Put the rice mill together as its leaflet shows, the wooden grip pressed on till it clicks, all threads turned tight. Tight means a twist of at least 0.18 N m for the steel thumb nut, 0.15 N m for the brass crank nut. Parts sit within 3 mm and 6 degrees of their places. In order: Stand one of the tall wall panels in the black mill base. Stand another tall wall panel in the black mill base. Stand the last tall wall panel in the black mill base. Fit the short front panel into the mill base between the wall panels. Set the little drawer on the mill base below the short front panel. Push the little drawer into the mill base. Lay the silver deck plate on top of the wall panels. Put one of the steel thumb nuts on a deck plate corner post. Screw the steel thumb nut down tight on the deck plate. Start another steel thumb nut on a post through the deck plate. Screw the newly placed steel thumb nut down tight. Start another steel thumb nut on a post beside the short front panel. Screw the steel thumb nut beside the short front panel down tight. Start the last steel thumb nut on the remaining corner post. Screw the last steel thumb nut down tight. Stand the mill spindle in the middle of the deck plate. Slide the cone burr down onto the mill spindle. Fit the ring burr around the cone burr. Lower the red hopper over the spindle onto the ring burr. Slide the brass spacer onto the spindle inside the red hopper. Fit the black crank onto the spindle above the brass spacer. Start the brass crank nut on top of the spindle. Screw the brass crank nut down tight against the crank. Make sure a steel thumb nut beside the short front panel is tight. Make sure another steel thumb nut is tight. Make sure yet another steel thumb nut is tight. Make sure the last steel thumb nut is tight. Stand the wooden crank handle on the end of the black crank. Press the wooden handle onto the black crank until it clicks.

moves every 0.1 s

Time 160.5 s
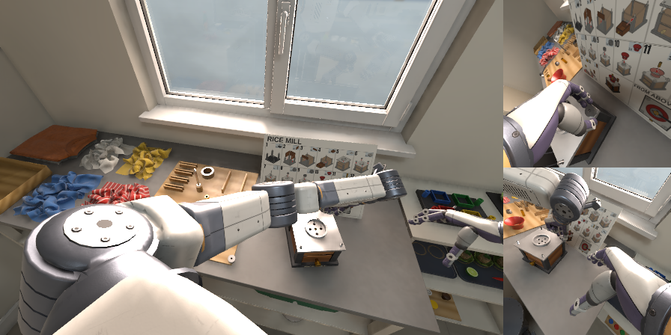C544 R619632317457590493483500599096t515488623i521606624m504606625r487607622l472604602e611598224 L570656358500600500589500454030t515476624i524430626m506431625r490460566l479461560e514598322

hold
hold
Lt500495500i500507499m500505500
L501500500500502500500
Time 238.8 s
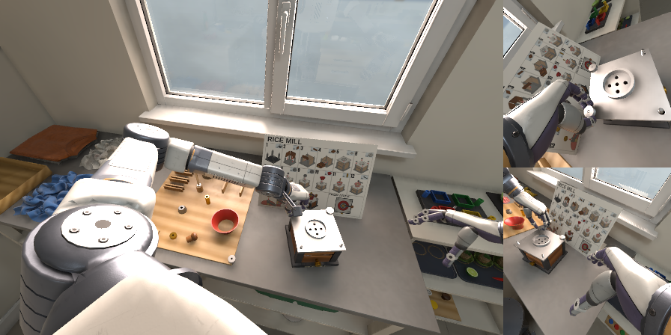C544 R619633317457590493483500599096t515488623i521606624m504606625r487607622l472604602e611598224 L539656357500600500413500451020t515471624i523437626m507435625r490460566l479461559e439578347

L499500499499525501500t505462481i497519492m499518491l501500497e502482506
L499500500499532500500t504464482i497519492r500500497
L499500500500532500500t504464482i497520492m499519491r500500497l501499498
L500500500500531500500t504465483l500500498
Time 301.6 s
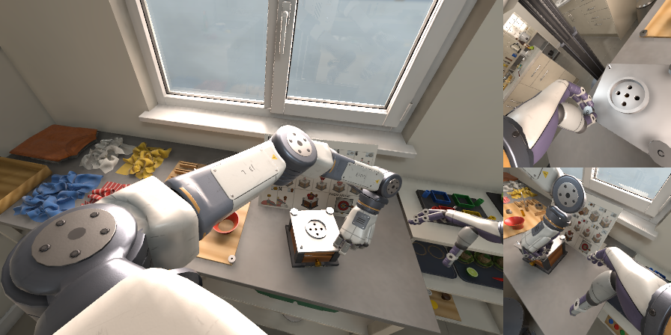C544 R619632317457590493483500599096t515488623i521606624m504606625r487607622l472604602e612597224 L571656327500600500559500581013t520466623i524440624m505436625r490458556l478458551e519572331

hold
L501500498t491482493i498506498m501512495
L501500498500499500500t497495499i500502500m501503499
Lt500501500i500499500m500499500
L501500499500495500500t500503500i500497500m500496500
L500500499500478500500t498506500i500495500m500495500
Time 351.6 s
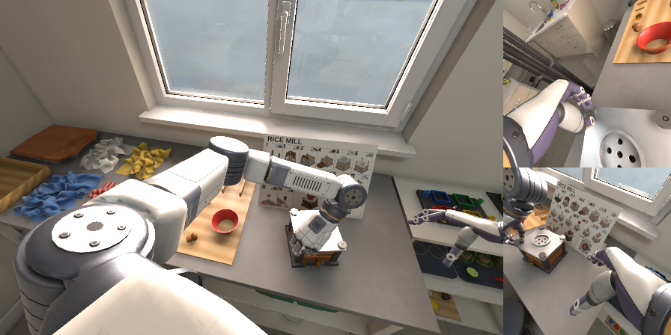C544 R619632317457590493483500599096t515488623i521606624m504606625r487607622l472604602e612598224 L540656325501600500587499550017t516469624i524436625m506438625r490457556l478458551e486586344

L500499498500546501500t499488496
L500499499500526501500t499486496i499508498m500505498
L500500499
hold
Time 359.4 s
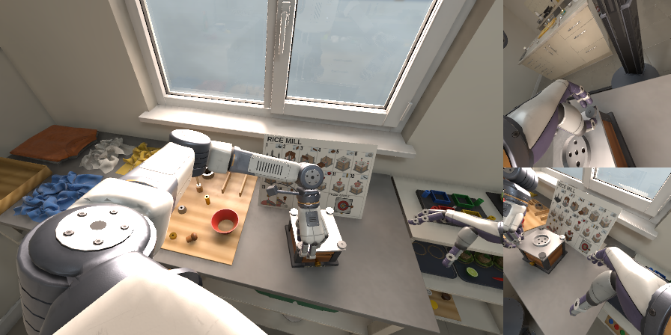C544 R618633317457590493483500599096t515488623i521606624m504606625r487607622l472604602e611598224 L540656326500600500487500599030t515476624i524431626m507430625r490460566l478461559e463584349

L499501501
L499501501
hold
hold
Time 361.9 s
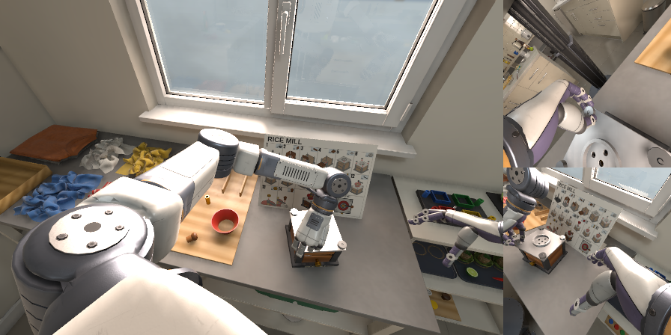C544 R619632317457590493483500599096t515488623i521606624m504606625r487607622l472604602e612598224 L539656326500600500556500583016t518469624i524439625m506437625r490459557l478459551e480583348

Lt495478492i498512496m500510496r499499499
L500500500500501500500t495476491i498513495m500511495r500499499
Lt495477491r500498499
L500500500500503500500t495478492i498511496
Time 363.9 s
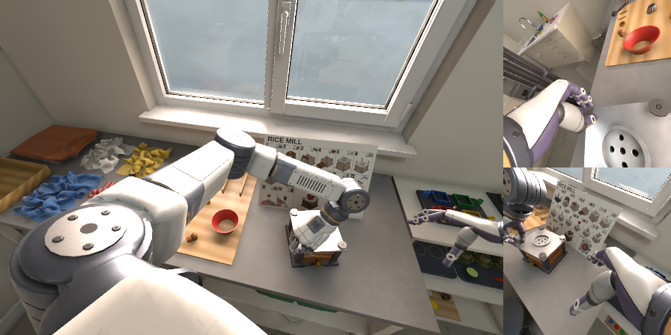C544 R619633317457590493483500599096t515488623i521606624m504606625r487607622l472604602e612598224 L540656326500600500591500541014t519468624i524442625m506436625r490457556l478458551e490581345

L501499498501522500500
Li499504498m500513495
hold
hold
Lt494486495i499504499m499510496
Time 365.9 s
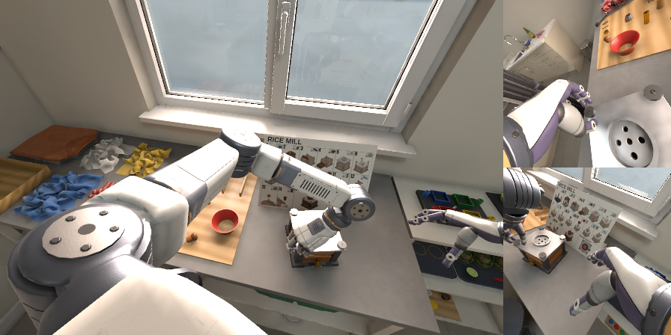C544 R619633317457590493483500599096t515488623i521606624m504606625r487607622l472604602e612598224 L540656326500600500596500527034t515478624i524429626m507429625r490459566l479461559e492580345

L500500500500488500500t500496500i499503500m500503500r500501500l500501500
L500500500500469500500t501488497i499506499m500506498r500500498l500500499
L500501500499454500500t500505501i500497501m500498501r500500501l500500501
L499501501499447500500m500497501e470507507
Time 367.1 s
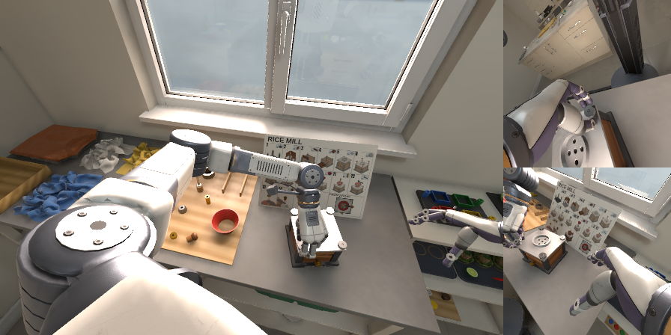C544 R619632317457590493483500599096t515488623i521606624m504606625r487607622l472604602e612598224 L540656326500600500486500599030t515476625i524431626m506431625r490460566l479461559e464584349

hold
hold
hold
L499500500500501499500t500494500i500507500m500505500
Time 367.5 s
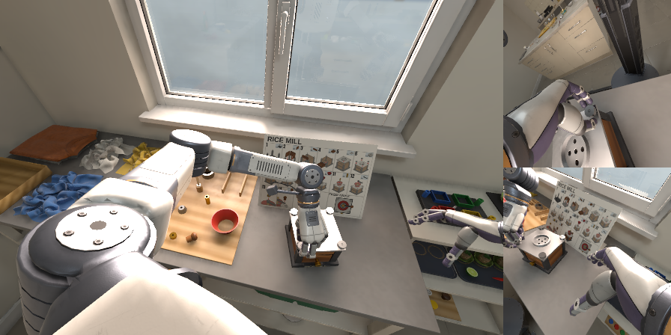C544 R619633317457590493483500599096t515488623i521606624m504606625r487607622l472604602e612598224 L540656326500600500486500599030t515476625i524431626m506431625r490460566l479461559e463584349

L499500500501502500500
L500501500501503500500t500494500i500507500m500505500
L501501500500503500500t500498500i500502500m500501500
Lt501490497i499506498m500504498r500500499l500500499
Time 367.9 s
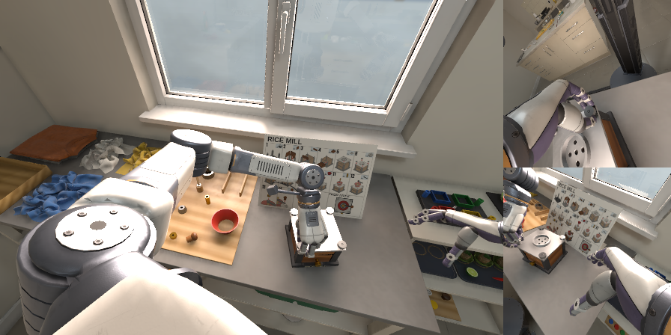C544 R619632317457590493483500599096t515488623i521606624m504606625r487607622l472604602e612598224 L540656326500600500489500599020t515471625i524437626m506435626r490460566l479461559e464584349

L500500501500504500500t502479492i498511496m500509496r500500497l500500497
L500500501500515500500t503470488i497516494m499514494l501500497
L501500501500527500500t502471488i497516494r500500497e525497500
L501500500500534500500t502471487i497517493m499515494r500500497l501499498
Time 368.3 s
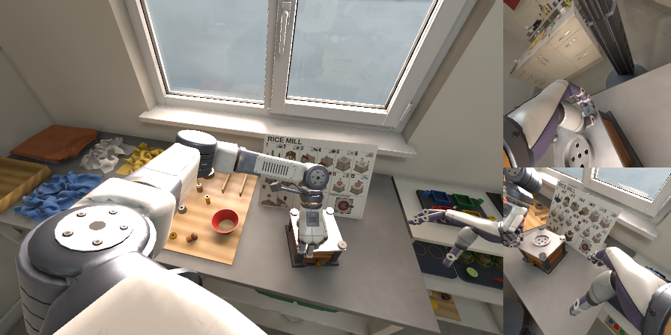C544 R619632317457590493483500599096t515488623i521606624m504606625r487607622l472604602e612598224 L540656326500600500507500600015t518468624i524437626m505437625r490460563l479461556e469584349

L501500500500534500500t499472487m500513494l501499498
L500500501500523500500t496473488m501511495r500500497l500500498
L499499501t493475489m501509495r500500497l500500498
L499499501501503500500t491476490m501509496l500500498
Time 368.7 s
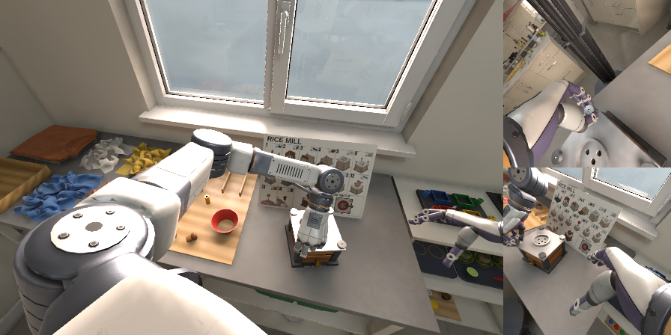C544 R618632317457590493483500599096t515488623i521606624m504606625r487607622l472604602e611598224 L540656326501600499537500593014t523466623i524437625m505438624r490460560l479460554e476583348

Lt490478491i498517494r500499497l500499498
hold
L500499500500506501500t490478491i497515495l500499499
L500499500500519500500t489479491i497513496m500510496r499499499l500499499
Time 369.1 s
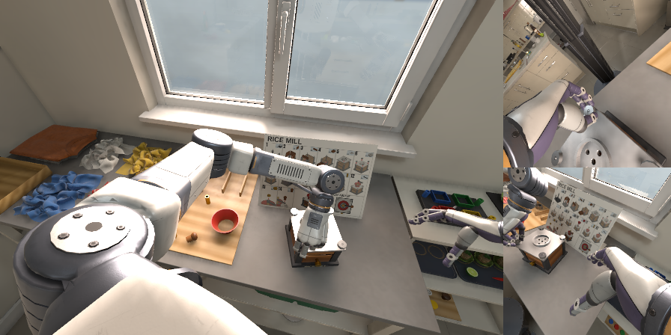C544 R619632317457590493483500599096t515488623i521606624m504606625r487607622l472604602e612598224 L540656326500600500539500592013t522466623i525439625m505437625r490459557l479459552e477583348

L500499501500523500500t488480491i497511496m501509496
L500499501500516500500t487480492m501509496r500499499
Lt486481492r500498499
Lt492481493m501509496
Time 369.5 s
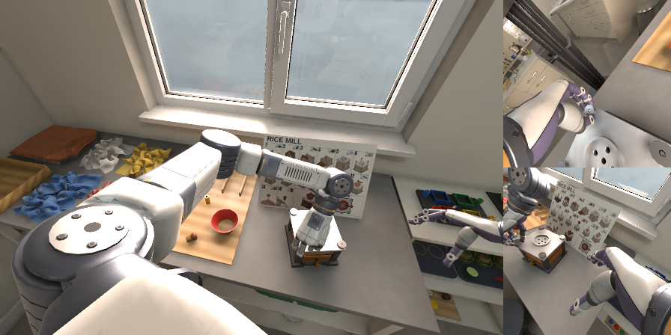C544 R618632317457590493483500599096t515488623i521606624m504606625r487607622l472604602e611598224 L540656326500600500557500582015t515467623i525437626m505437625r490458556l478458551e481583347

Lt495480492i497514495
L498500501500502500500
L498500501500513500500t496479492m501510496e509496499
L498500501501523500500t496477491i497515495m501511495
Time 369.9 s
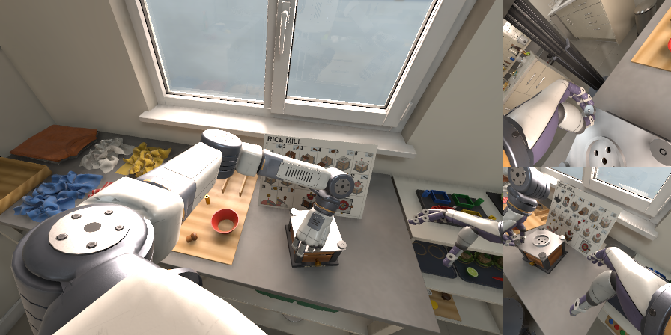C544 R619632317457590493483500599096t515488623i521606624m504606625r487607622l472604602e611598224 L540656326501600499561500579016t515468624i525437626m505436625r490457556l478458551e482583347

L498500501501520501500t496476490i497516494
L500500500500510500500t497475490i497514495
Lm500513494
L500500499500501500500
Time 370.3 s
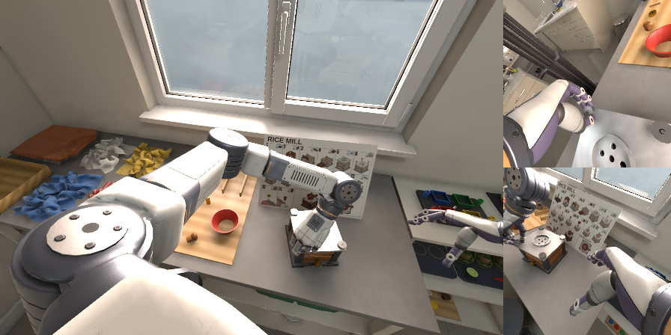C544 R619633317457590493483500599096t515488623i521606624m504606625r487607622l472604602e612598224 L540656327500600500574500567015t514468624i524439625m507436625r490457556l478458551e485582346

hold
L501500499500508500500
L501500499500520500500
L501500499500523500500t497476490i498512496m499512495
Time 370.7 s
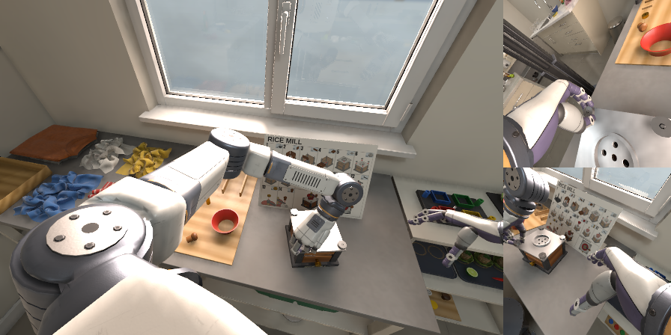C544 R619633317457590493483500599096t515488623i521606624m504606625r487607622l472604602e612598224 L540656326500600500580500560015t515468624i523440625m507436625r490457556l478458551e487582346

L501500499500515500500
hold
Lt493476490m500513494
L500500499500501500500
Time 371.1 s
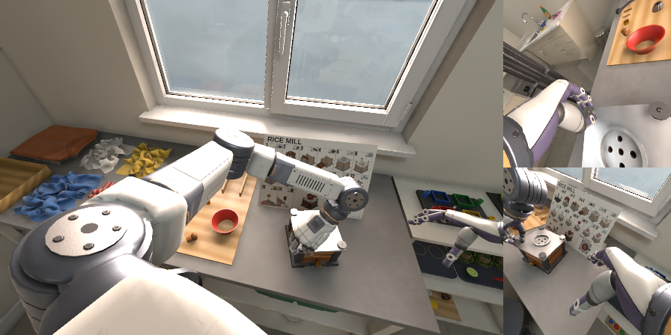C544 R619633317457590493483500599096t515488623i521606624m504606625r487607622l472604602e612598224 L540656327500600500587500549015t517467624i524440625m506436625r490457556l478458551e489582345

L500500499500503500500
L501500499500514500500e508495499
L501500499500523500500
L501500499500521500500t491476490
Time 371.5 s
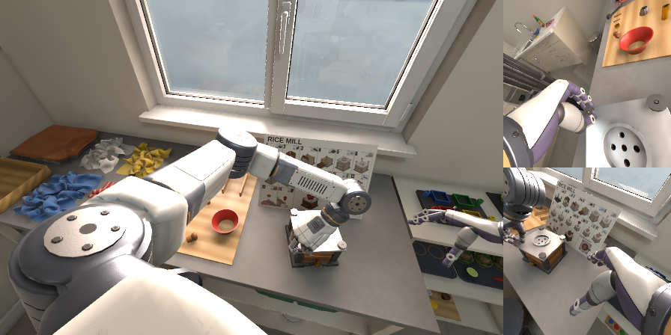C544 R619633317457590493483500599096t515488623i521606624m504606625r487607622l472604602e612598224 L540656326500600500591500540014t518467624i524440625m506436625r490457556l478458551e491580345

L501500498500511500500
hold
Lt490478490i499507497
hold
Lt494489497i500503499m500507498
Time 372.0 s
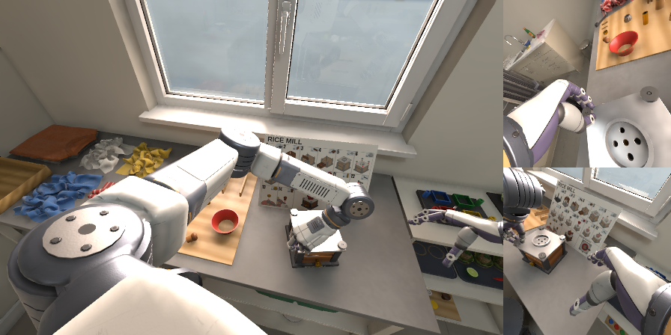C544 R619633317457590493483500599096t515488623i521606624m504606625r487607622l472604602e612598223 L540656327500600500596500528012t517466623i523443624m507435625r490457556l478458551e492580345

Lt501500500i500500501m500501500
Lt500502500i500498500m500498500
Lt499504500i499496500m500496500
L501497498t497511500i500487500m500490500r500501502l500501501
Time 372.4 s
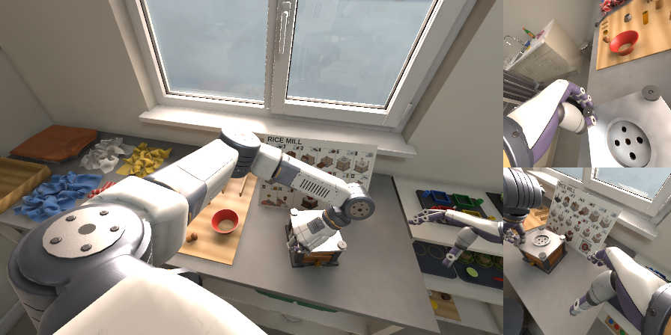C544 R619633317457590493483500599096t515488623i521606624m504606625r487607622l472604602e612598224 L540656327500600500596500527021t518471624i523438625m507432625r490457556l478458551e492580345

L500490499t496513500i500484500m500490500r500504504l501503503
L500484500t497510500i500487500m500496500r500501505l501502505
L499483500t498504500i500495500r500501503l500501503e499485505
L499487500t499500500i500500501r500499504l500500502
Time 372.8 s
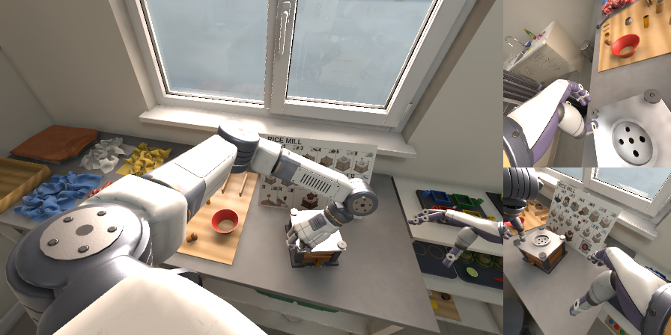C544 R619633317457590493483500599096t515488623i521606624m504606625r487607622l472604602e612598224 L540650326500600500596500527042t515482624i524424625m507426625r490459561l478461555e492577346

Ll500500502
Lr500499503
Lr500500502l501500502
hold
Lr500501501l500500501
Lt500503501i499496501m499504498r500501501l500500501
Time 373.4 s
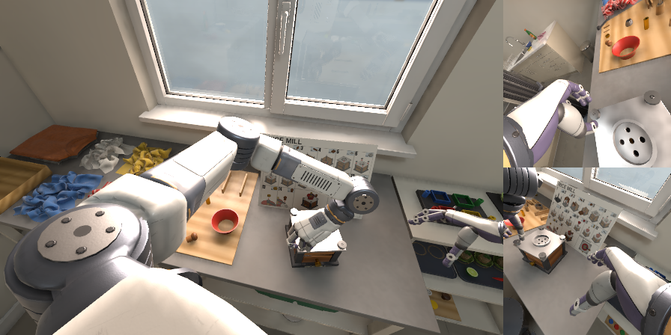C544 R619632317457590493483500599096t515488623i521606624m504606625r487607622l472604602e612598224 L540649326500600500596500527040t515481624i524425626m507426625r490459565l479461558e492575347

Lt500513502i497486501m498517488
Lt500523501i495476500m499529468r500501501
Lt500526498i494475497m500524459r500500501
Lt500518497i494484496m501511465l500500501
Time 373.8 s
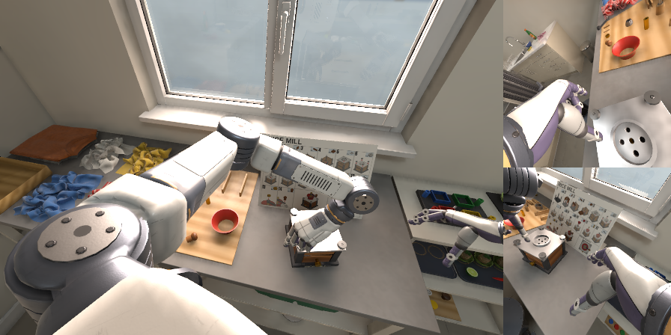C544 R619632317457590493483500599096t515488623i521606624m504606625r487607622l472604602e612598224 L540649326500600500596500527060t515503625i519401626m505455594r490460566l479461559e492575347

hold
Lm501500493
hold
hold
Lm500500499
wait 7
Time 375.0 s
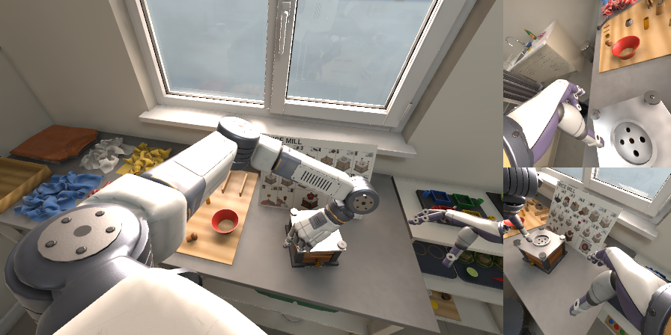C544 R619632317457590493483500599096t515488623i521606624m504606625r487607622l472604602e612598224 L540649326500600500596500527070t515512623i515398625m506456574r490460566l478461560e492575347

L496500504500495500500t500488501i500507500
L491500508500490500500t500484501i500512500
L484499514500482500500t500485501
L478499518500476500500t500488500i500511500
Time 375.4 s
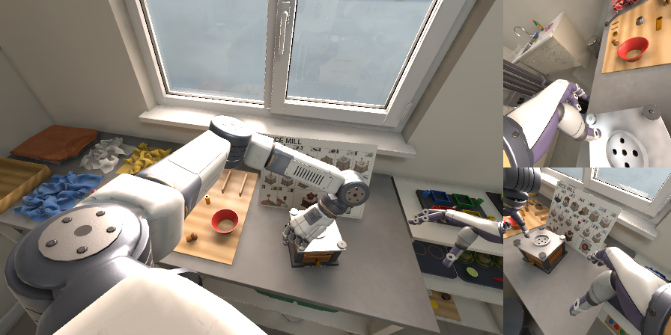C544 R619632317457590493483500599096t515488623i521606624m504606625r487607622l472604602e611598224 L536649330500600500591500542048t515496624i515410625m506456574r490460566l478461560e487575348

L471499524500469500500t500487500i500513500
L467499527500465500500t500487500i500513500e451495510
L464499530500462500500t500489500i500512500e448493508
L463499530500460500500t500491500i500512500
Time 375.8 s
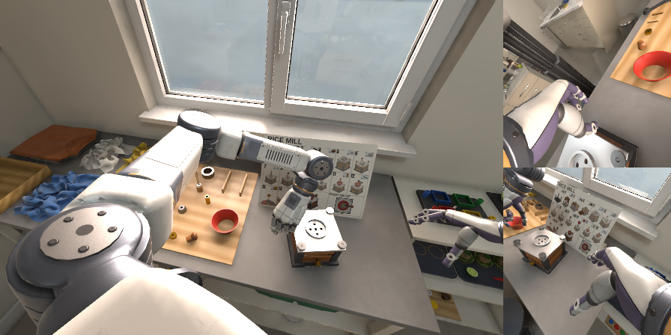C544 R619632317457590493483500599096t515488623i521606624m504606625r487607622l472604602e612598224 L523649340500600500562500579025t515481624i515426625m506456574r490460566l478461560e470574352

L463499530500460500500t500492500i500505500
L464498530500460500500t500498500i500505500
L464498530500460500500t500497500
L464499530500460500500t501496499i501505499r500500499
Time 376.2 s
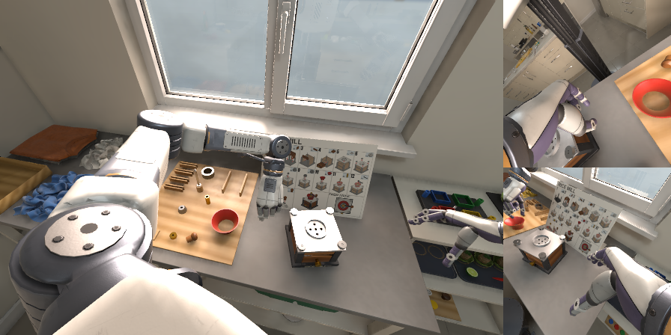C544 R619632317457590493483500599096t515488623i521606624m504606625r487607622l472604602e612598224 L509648352499600500512500599017t515476624i515432625m506456574r490460566l478461560e449572351

L463499530500460500500t502483496i502516496m500500498r500500497l501500498e452489490
L463499531500460499500t500495499i500505499m499500500r500500499l501500500
L464498531500460499500t501490497i501510497m500500498r500500498l500500498
L464499530500460500500t499508502i499491502m500500501r500500502l500500501
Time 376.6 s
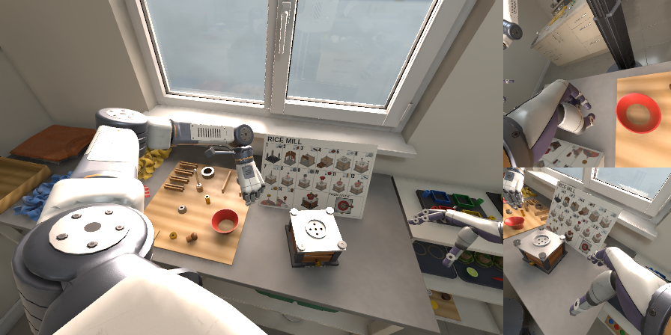C544 R619632317457590493483500599096t515488623i521606624m504606625r487607622l472604602e612598224 L496648364500600500460500592000t516465622i516443623m506456573r490460564l479461558e431568347

L463499530500460500500i499491502
L463499530500460500500m500500502
L463498530500460500500
L464498530500460500500
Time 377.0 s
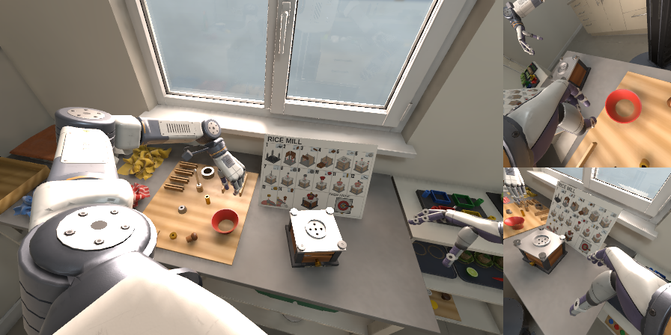C544 R619632317457590493483500599096t515488623i521606624m504606625r487607622l472604602e612598224 L481647375500600499419500558013t515473624i515433625m506456574r490460566l479461560e417564340

L463498531501460500500
L464499530501460500500
L464499530500460500500
L464499530500460500500
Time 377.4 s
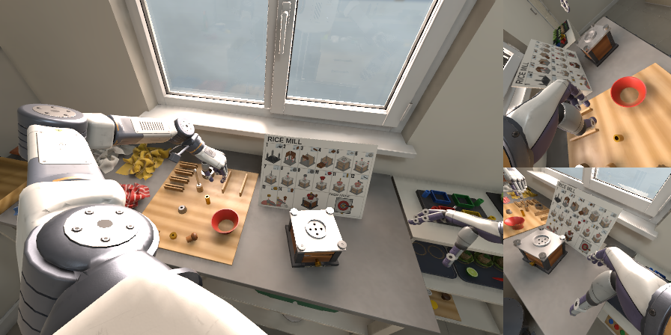C544 R619632317457590493483500599096t515488623i521606624m504606625r487607622l472604602e612598224 L467647387500600499400500509014t515474624i515433625m506456575r490460566l479461560e408559334

L463499531500460500500
L463499531500460500500
L464499530500461500500
L466499528500463500500
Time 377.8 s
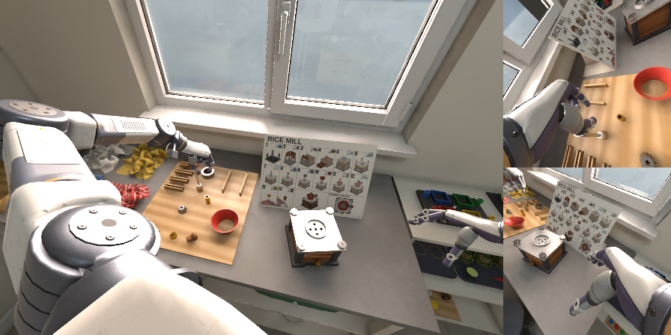C544 R619632317457590493483500599096t515488623i521606624m504606625r487607622l472604602e612598224 L453646399501600499410500457014t515474624i515433625m506456575r490460566l479461560e403555329

L470499525501467500500
L475499521501473501500
L483499515500480501500
L489499510500487500500
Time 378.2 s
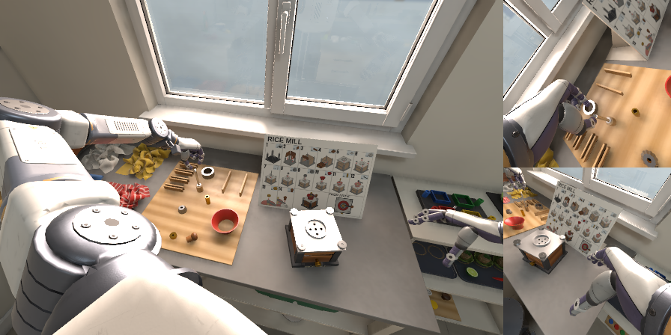C544 R619632317457590493483500599096t515488623i521606624m504606625r487607622l472604602e612598224 L445646406500600499427500432014t515474624i515433625m506456575r490460566l479461560e401554328

L494500505500493500500
hold
hold
hold
hold
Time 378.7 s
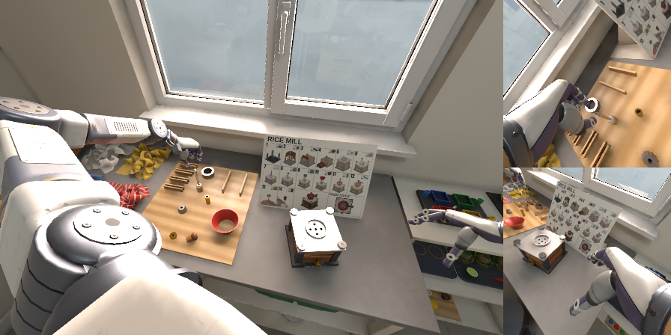C544 R619632317457590493483500599096t515488623i521606624m504606625r487607622l472604602e612598224 L444646407500600499432500427014t515474624i515433625m506456575r490460566l479461560e401553327

L500509500
L500518499
L500525499
L500525500
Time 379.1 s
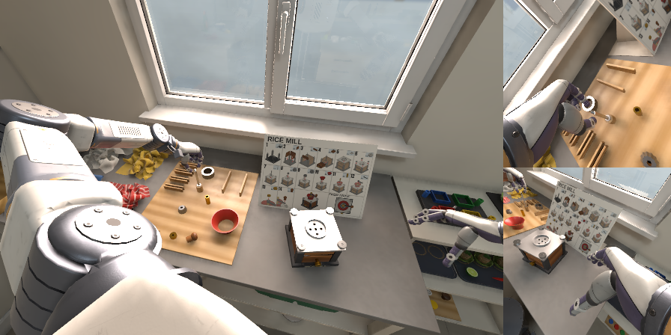C544 R619632317457590493483500599096t515488623i521606624m504606625r487607622l472604602e612598224 L444651407501600499431500427014t515474624i515433625m506456575r490460566l479461560e403556329

L500523500
L500518500
L500510500
L500504499
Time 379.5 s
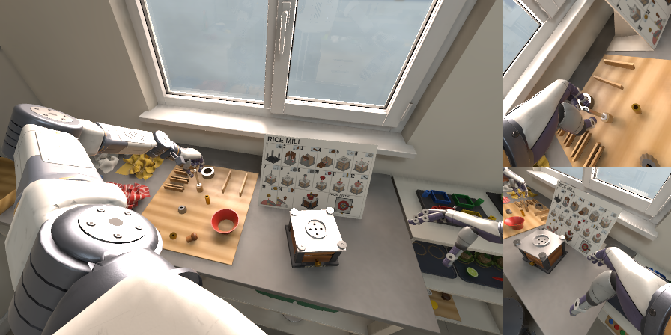C544 R619632317457590493483500599096t515488623i521606624m504606625r487607622l472604602e612598224 L444658407500600499431500427014t515474624i515433625m506456575r490460566l479461560e405559331

hold
hold
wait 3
L501499501
hold
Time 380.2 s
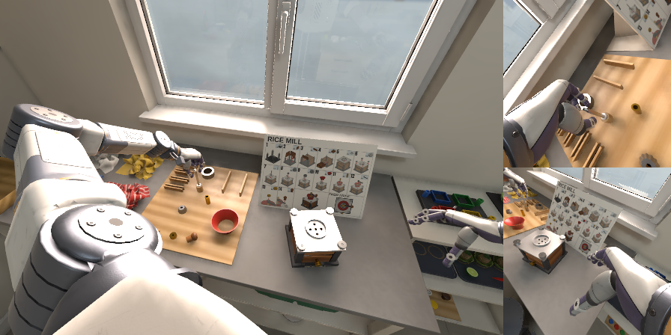C544 R619632317457590493483500599096t515488623i521606624m504606625r487607622l472604602e612598224 L444658407500600499431500427014t515474624i515433625m506456575r490460566l479461560e405559331

hold
hold
Lt500494500i500504500
hold
Li500504500
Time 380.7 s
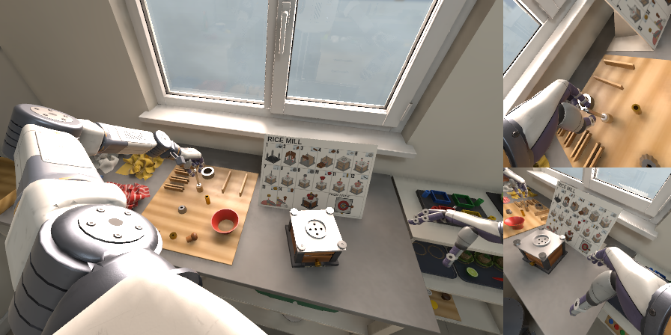C544 R619632317457590493483500599096t515488623i521606624m504606625r487607622l472604602e612598224 L444658407500600499431500427007t515469624i516436625m506456574r490460566l479461560e405559331

Lt500496500i500504500
Lt500496500i500504500
Lt500496500i500504500
Lt500496500i500504500
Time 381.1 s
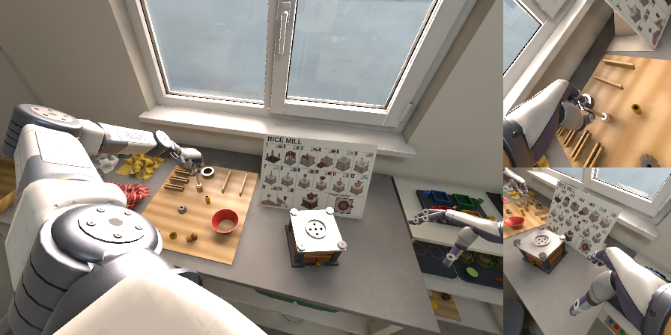C544 R619632317457590493483500599096t515488623i521606624m504606625r487607622l472604602e612598224 L444658407500600499431500427001t515464624i516441625m506456574r490460566l479461560e405559331

Lt500496500i501504500
Lt500496500i501505500
Lt500498499i500502499
Lt501493497i501507497m500500498r500500498l500500499
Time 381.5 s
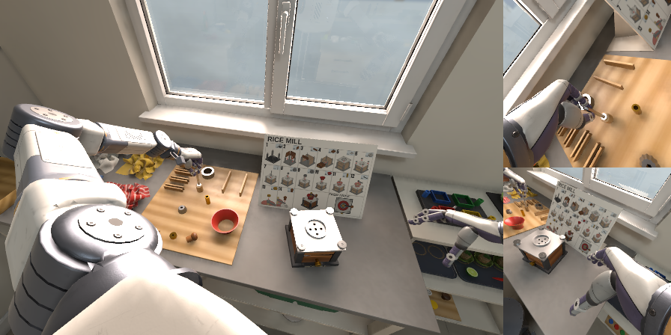C544 R619632317457590493483500599096t515488623i521606624m504606625r487607622l472604602e612598224 L444658407500600499431500427000t515463625i516443626m506456574r490460566l479461560e405559331

Lt501488495i502512495m500500497r500500497l501500497
Lt501486495i502513495m500500497
Lm500500497r500500497l501500497
Lt502490497i502510497m500500497r500500497
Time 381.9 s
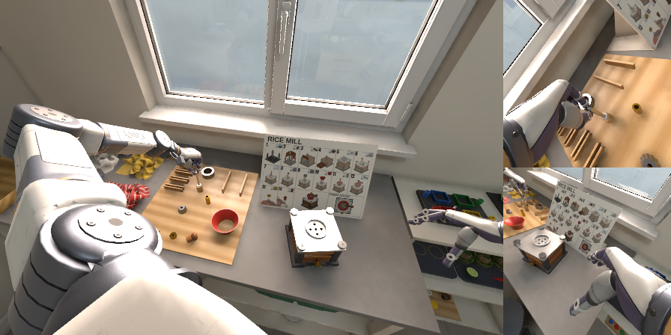C544 R619632317457590493483500599096t515488623i521606624m504606625r487607622l472604602e612598224 L443658407500600500432500427000t513458623i517448623m506456571r490460562l479461556e405559331

Lt503492497i501507497m500500497l500500498
Lt502496499i500503499m500500497r500500497l500500498
Lt502500502i499494502m500500505r500500505l500500504
L501493499
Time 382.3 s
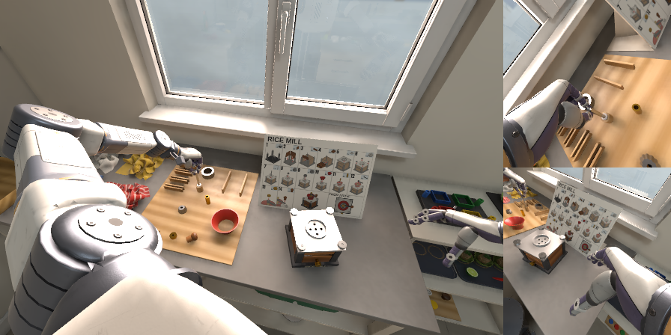C544 R619632317457590493483500599096t515488623i521606624m504606625r487607622l472604602e612598224 L444658407500600499431500427000t513459624i516445625m506456571r491460563l479461557e405559331

L501480499t502498501
L504466497t503495498i501506498m500500501r499500501
L512456493t503490496i502513496m500500497r500500497l500500498
L515462491t503487495i502515495r500500497
